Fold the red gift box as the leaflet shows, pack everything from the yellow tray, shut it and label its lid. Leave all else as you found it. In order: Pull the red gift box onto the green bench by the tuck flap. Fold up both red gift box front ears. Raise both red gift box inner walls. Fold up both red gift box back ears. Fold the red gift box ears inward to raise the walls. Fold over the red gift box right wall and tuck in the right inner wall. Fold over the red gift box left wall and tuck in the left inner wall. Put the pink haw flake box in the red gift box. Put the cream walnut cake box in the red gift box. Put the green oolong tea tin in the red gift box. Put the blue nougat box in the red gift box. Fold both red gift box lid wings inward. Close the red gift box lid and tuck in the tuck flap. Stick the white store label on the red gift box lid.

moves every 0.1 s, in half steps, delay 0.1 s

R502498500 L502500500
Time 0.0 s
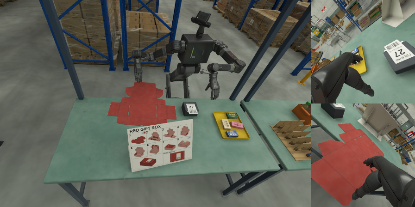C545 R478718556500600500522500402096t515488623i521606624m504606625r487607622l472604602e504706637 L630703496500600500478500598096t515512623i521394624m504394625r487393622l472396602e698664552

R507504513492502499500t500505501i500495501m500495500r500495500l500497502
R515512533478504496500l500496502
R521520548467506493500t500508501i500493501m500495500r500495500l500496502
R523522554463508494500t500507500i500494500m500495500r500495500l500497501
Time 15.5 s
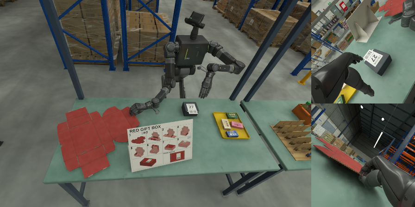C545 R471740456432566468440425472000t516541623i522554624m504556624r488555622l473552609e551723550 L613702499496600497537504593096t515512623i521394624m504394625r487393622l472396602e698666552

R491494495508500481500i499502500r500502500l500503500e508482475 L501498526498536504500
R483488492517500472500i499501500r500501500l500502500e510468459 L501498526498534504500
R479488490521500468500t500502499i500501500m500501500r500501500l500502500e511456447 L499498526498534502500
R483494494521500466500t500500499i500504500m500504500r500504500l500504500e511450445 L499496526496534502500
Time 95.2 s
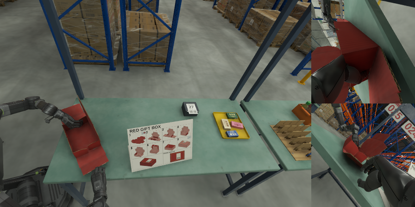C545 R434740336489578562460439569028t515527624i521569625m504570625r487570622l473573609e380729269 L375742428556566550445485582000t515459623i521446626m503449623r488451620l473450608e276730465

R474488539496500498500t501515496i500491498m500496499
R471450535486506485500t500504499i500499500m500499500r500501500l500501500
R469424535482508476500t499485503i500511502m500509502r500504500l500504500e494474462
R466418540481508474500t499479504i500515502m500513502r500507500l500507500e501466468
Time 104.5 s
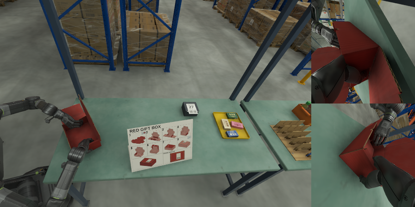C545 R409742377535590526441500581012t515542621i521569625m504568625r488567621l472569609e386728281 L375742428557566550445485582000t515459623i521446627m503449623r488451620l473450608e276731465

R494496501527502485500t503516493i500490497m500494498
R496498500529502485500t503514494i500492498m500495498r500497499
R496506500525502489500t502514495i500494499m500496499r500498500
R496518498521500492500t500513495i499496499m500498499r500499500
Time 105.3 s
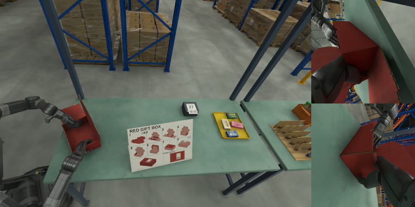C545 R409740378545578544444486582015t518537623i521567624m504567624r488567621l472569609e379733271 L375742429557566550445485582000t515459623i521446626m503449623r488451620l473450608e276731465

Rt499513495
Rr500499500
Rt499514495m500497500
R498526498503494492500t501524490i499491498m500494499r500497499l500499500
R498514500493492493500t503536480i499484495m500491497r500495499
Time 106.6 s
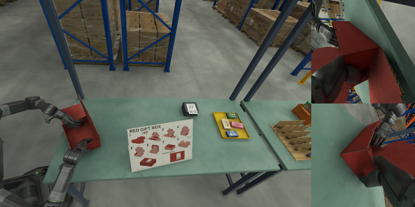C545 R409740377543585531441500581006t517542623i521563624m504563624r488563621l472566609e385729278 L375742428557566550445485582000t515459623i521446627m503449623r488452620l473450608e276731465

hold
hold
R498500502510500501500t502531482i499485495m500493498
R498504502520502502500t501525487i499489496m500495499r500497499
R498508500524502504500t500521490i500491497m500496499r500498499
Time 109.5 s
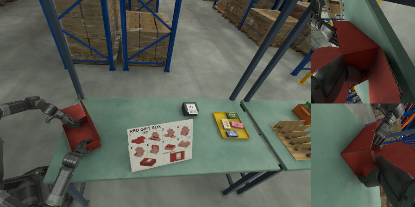C545 R409741377546580539442494581004t518542623i521560623m504561623r487562621l472563609e382730274 L375742428557566550445485582000t515459623i521446627m503449623r488451620l473450608e276731465

R496528502511500493500t499518492i500496499m500498500l500499500
R496532502507498493500t499518493i500498500
R498534502t499517493m500499500
Ri500499500
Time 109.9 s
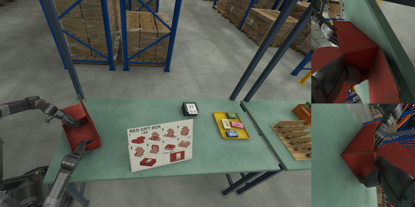C545 R409740377548578541443491582006t518540624i521560623m504561624r487562621l472563609e380732271 L375742428557566550445485582000t515459623i521446627m503449623r488451620l473450608e276731465

hold
Rt500516494i500499500
hold
R498536502507496491500i500499500
R498542502509496489500t500515494
R498544502
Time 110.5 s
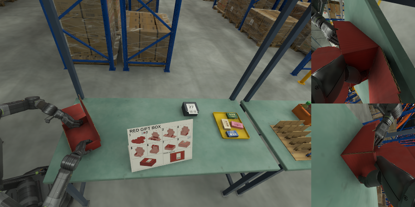C545 R409741377548578541444491582006t517540624i521560624m504561624r487562621l472563609e380732271 L375742428557566550445485582000t515459623i521446627m503449623r488451620l473450608e276731465

hold
hold
R500524504497492494500t502525488i499494497m500497498r501498500
R500506504488492499500t504537479i499487495m500493497r501496499
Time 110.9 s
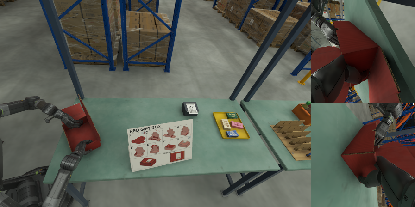C545 R409741377548578540444491582006t516540624i521560624m504561624r487562621l472564609e380732271 L375742428557566550445485582000t515459623i521446627m503449623r488451620l473450608e276731465

R503494506486494501500t505537478i499487494
R501488508486496505500i500486494m500492497r500495499l501498500
R499488508490498503500t505536479i500484494
R499492506m501491497l500498500
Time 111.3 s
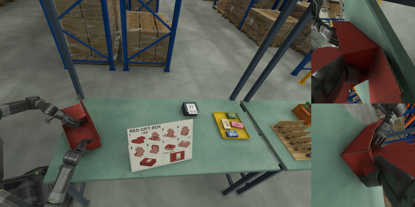C545 R409740377543585532441499581004t516542623i521560624m504561624r488561621l473562609e384729277 L375742428557566550445485582000t515459623i521446627m503449623r488452620l473450608e276731465

Rm501492497l499500500
hold
hold
R498506504516502500500t503530484i499488495m500494498
R496514502530502499500t502526487i499490496m500495498r500497499l501500500
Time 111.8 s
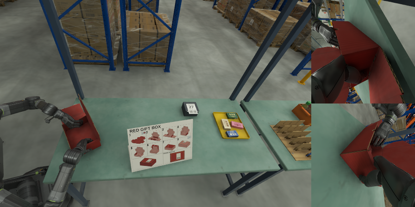C545 R409739377543585531441500581003t517542623i521560624m504561624r487561621l472562609e385729278 L375741428557566550445485582000t515459623i521446627m503449623r488452620l473450608e276731465

R496520500530502497500t501523489i499493497m500496499
R496518502524502496500t501521491i500495498m500497499
R496526500514500495500t500520491i500498499m500498499
R498532500509498493500t501520491
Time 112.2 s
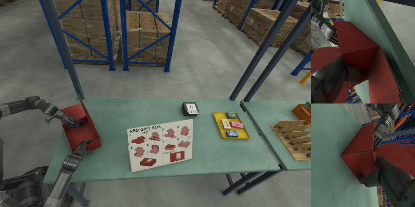C545 R409741378545578544443487581005t517539624i520559623m504560624r487562622l473564610e379732271 L375742428557566550445485582000t515459623i521446627m503449623r488451620l473450608e276731465

Rt501519492i500499500m500499499r501497499
hold
R498532502t501518493i500499500
Rr500497499
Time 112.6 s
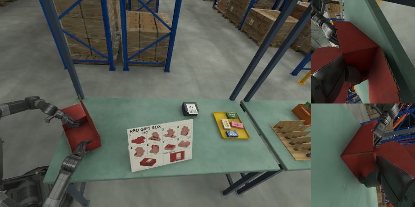C545 R409741377546578544445486582006t516539624i521559623m504561624r488562622l473564610e379733271 L375742429557566550445485582000t515459623i521446627m503449623r488451620l473450608e276731465

Rm500499500
R498534500507494491500t501516494i500501500
R498538500507494487500t500514495r500498499
R496542500505494485500t500513495
R496546500t500513496i500501500m500499500
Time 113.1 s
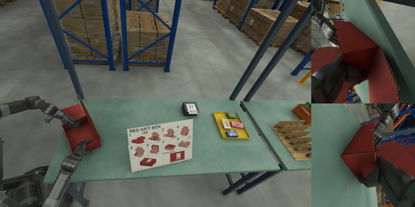C545 R409741377547577543445487582007t516539624i521560624m504561624r487562622l473564610e379733271 L375742429557566550445485582000t515459623i521446627m503449623r488451620l473450608e276731465

R498548502505494487500t500512496m500500499
hold
hold
Rm500500501
Rt501511496
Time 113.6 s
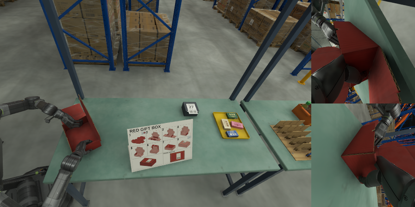C545 R409741377547578542444489582008t515539624i521561624m504562625r487562622l472564610e379733271 L375742429557566550445485582000t515459623i521446627m503449623r488451620l473450608e276731465

R498544502i500501501r500499500
R498532502507494493500t500509497i500502501
R500518500508494497500t500508498
R500512502510496497500t501508498i500502500m500501500
R502512502t501508498
R502520500509496493500t501508498
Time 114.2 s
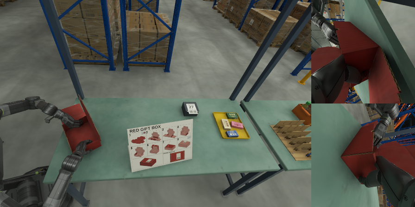C545 R408741377544579543444487582010t515538625i521563624m504562625r487562622l473564610e379733271 L375742428557566550445485582000t515459623i521446627m503449623r488451620l473450608e276731465

R500530500509496491500t501508498
R500538500
R500546500507496491500t500508497
hold
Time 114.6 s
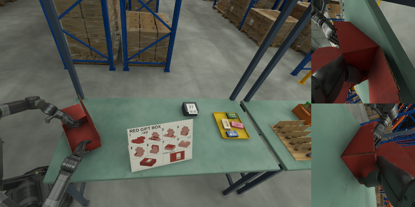C545 R408741378546576545444485581012t516537625i521564624m504563625r487563622l473564610e378733270 L375742428557566550445485582000t515459623i521446627m503449623r488451620l473450608e276731465

R502546500
Rt500508498i500501500
hold
hold
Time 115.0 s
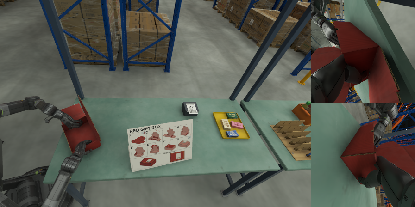C545 R408741377545577545444485582013t515536625i521565624m504563625r487563622l473564610e378733270 L374742428557566550445485582000t515459623i521446627m503449623r488451620l473450608e276731465

R504540502505496491500t502518494i500495499m500498499r500497499
R504534502503496494500t504531486i500488497m500494498r501495498l500498499
Rt506542476i499482493m500490496r501494498l500497499
R504534504505494491500
R502536504t506541476i499486494
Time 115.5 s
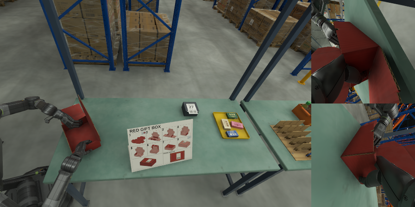C545 R408741377545577544444486582006t515539624i521559623m504560624r488562622l473564609e379733270 L374742428557566550445485582000t515459623i521446627m503449623r488451620l473450608e276731465

R502540504507496491500
R502544504509496491500
R502548504
hold
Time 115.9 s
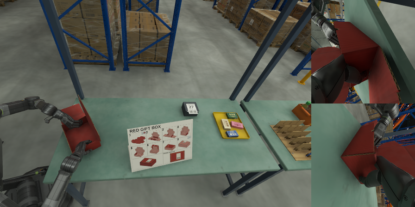C545 R408741377546577544444486582006t514539624i520558623m504560624r488562622l472564609e379733270 L374742428557566550445485582000t515459623i521446627m503449623r488451620l473450608e276731465

hold
R504548504509494489500
R502538504503494492500
R501518506491492495500 L505520506
R501504508482492498500 L505518506
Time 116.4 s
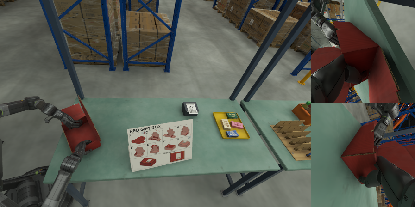C545 R408741377546578543444488582006t514539624i520559623m504560624r488562622l472564609e379733271 L374742428557566550445485582000t515459623i521446627m503449623r488451620l473450608e276731465

R501492510478494502500
R499488508482498502500 L501516508
R499488506i500486494
hold
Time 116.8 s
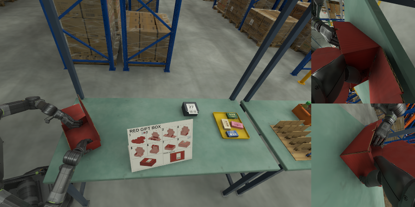C545 R408740377543585532442499581004t515541624i520559623m504560623r488560621l473561609e384729277 L375741428556566550445485582000t516459623i521446627m503449623r488452620l473450608e276731465

hold
hold
hold
R498506504514500501500
R498514504528498499500
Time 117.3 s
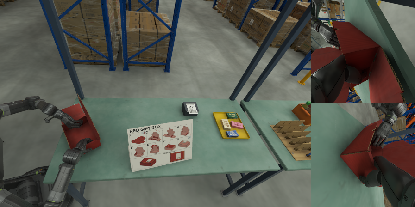C545 R408739377544584531441500581004t515541624i520559623m504560623r488560621l473561609e385729278 L375741428556566550445485582000t516458623i521446627m503449623r488452620l473450608e276730465

R498520502528500497500
R496520502522502496500 L500516504
R496524502514500495500t505539477i500487495l501497500
R498530502511498493500t506540476r500495498l500498500
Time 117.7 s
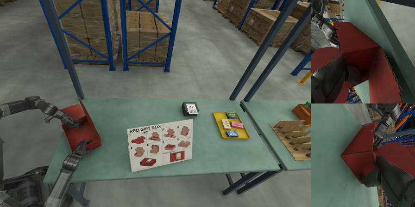C545 R409741378545578543442488581004t515540624i520558623m504560624r488561622l473563609e380732272 L375741428556566550445485582000t516458623i521446627m503449623r488452620l473450608e276730465

Rl500497499
hold
hold
R498536502511494489500t505534482i500491497m501495498r500495498l500498500
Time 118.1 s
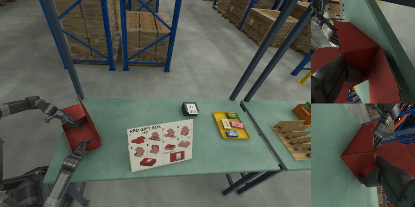C545 R409741378545578543444487582004t515540624i520558623m504560624r488562622l473564609e379732271 L375741428556566550445485582000t516459623i521446627m503449623r488451620l473450608e276730465

R496542502t504529486i500494498m500496499r500496499
R496546502511494489500t504526488i500496499m500497499
R498548502t503524490i500497499m500497499 Lt505464478i498528486m502508496r500502499
R498548502t503522491i500498499m500498499
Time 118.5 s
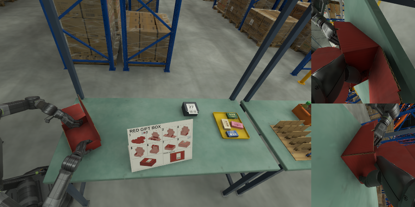C545 R409741378545578543444487582005t514539624i521558623m504560624r487562622l473564610e379733271 L375741428556566550445485582000t516459623i521446627m503449623r488451620l473450608e276730465

Rt503521491
R498548502t503520492i500499500
Rm500499499r501497499
Rt503519493
R498544502i500499500 L502514502
R498534502509494489500t503518493r500497499 L502510502
R498528502507494491500m500499500 Lt502480491i499515494m500504498r500501500
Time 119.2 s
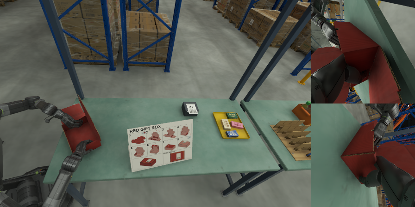C545 R408741378545578544444487582006t514539624i521559624m504560624r488562622l472564610e379733271 L374741428556566550445485582000t516459623i521446627m505449624r488451620l473450608e276730465

Lt499500500i500501500m500501500r500501500
Lt500501500i500499500m500499500r500499500l500499500
L502508504t500501500i500498500m500498500r500498500l500498500
Lt501501500i500498500m500498500r500497500l500497500
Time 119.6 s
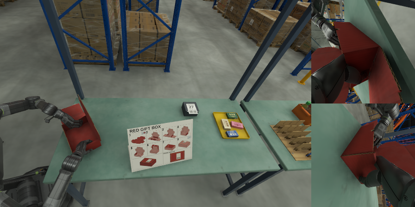C545 R408741378545578544444487582006t515539624i521559624m504561624r488562622l473564610e379733271 L374742428556567550445485582000t515461624i520445627m505448624r488452620l473450608e276730465

Ri500500499 Lt501501499i500493501m500497500r500496500l500496500
Lt500506500i500487499m500492501r500491500l499490501
Lt500508500i501487498r500490501l499490501
Lt500508501i501493498m500494501r500491501l500492501
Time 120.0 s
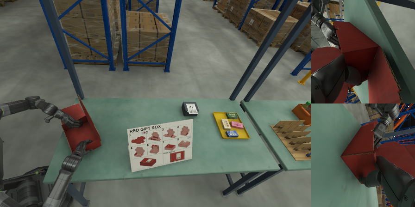C545 R409741378545578544444487582006t515539624i521559623m504561624r488562622l473564610e379733271 L374742428555567549445485582007t515464623i520441628m505444624r488446620l473444609e276730465

Lt500506500i501500499l500496500
L500492500493498507500t500503500l500498500
L496468496481494516500t500502500i500503500
L493444493472492523500i500499500m499498500r500498501l500497500
